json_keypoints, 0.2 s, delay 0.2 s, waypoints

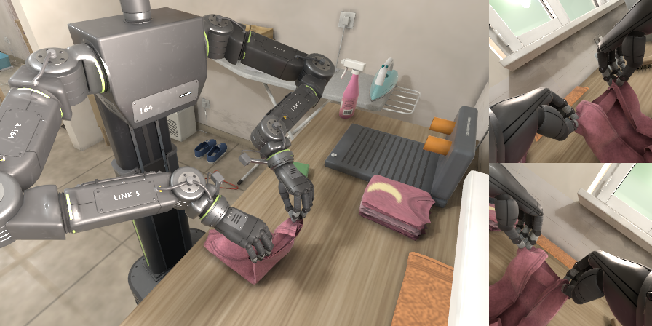R 522 -63 129, 27 24 -93, 91 26 33, 0, tips 15 36 103, 18 49 106, 4 48 106, -10 42 103, -24 43 92. L 513 52 128, 30 -20 -93, -94 13 -33, 0, tips 13 -38 102, 18 -48 105, 3 -46 104, -10 -43 102, -23 -45 92. Base. Camera 769 -354 647, -56 55 -62, 70 71 0
{"right": {"points": [489.3, -92.2, 240.7, 513.0, -66.1, 125.5, 531.1, -60.8, 132.2], "thumb": [14.5, 35.7, 102.8], "index": [18.2, 49.0, 105.7], "middle": [3.6, 47.6, 105.7], "ring": [-10.1, 41.9, 102.5], "little": [-23.6, 43.4, 91.8]}, "left": {"points": [477.8, 76.8, 240.2, 504.0, 53.8, 124.9, 522.7, 51.1, 131.4], "thumb": [13.3, -38.2, 101.9], "index": [18.4, -47.7, 105.3], "middle": [3.2, -46.4, 104.4], "ring": [-10.2, -42.6, 102.3], "little": [-23.4, -44.6, 91.6]}, "base": [0.0, 0.0, 0.000]}

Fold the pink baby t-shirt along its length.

{"right": {"points": [463.3, -95.8, 240.0, 491.2, -68.2, 126.1, 509.0, -63.0, 133.5], "thumb": [14.1, 47.5, 97.5], "index": [17.2, 37.8, 101.4], "middle": [3.9, 42.1, 103.3], "ring": [-10.0, 41.5, 102.4], "little": [-23.5, 44.3, 91.8]}, "left": {"points": [451.3, 75.0, 240.3, 482.0, 51.4, 126.2, 501.2, 48.6, 133.8], "thumb": [14.9, -47.6, 97.9], "index": [16.8, -38.8, 101.6], "middle": [3.3, -44.4, 103.5], "ring": [-10.2, -42.5, 102.3], "little": [-23.3, -44.5, 91.6]}, "base": [0.4, 0.3, 0.000]}
